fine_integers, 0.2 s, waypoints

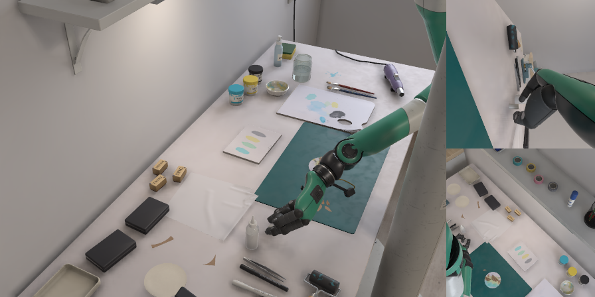R 20 328 35, 29 72 -63, -85 50 17, 14, tips 22 34 153, 23 84 154, 9 54 93. Camera -807 726 967, 76 -24 -60, -30 -95 0
2004,32765,3515,-10948,20957,7273,1433,2184,3423,15314,2289,8362,15447,853,5428,9258

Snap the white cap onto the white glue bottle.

2000,32763,2595,-10972,20955,7269,1029,2084,3723,15314,2274,8058,15446,849,5475,9273
